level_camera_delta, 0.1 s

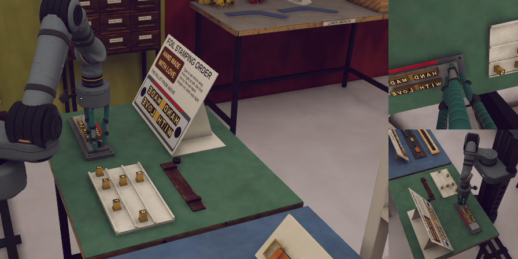R -289 818 1454, 0 100 -1, 81 -1 -58, 33. Base. Camera 853, 1 47 88, 100 -2 0

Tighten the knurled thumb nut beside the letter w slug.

R501500501500441500500 B500500500
